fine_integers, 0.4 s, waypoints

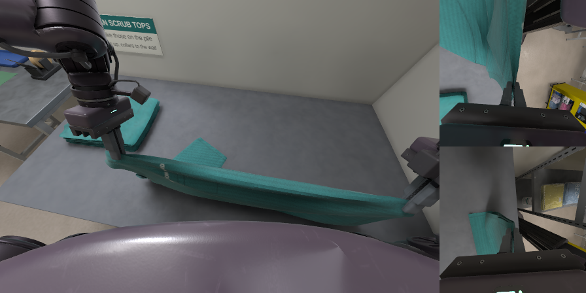R 193 -369 248, -41 7 -91, -89 18 41, 4. L 310 239 247, -40 7 -91, -90 17 41, 4. Base. Head 0 57. Camera 123 -1 567, 54 0 -84, 0 -100 0
19255,-36871,24848,17980,-21836,-4616,421,31031,23917,24734,18045,-21858,-4649,409,0,0,0,-15,9988

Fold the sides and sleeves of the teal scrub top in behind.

18330,-36711,24921,17903,-21737,-4738,0,30138,24079,24736,17956,-21775,-4732,0,-8,16,-2,-21,9988
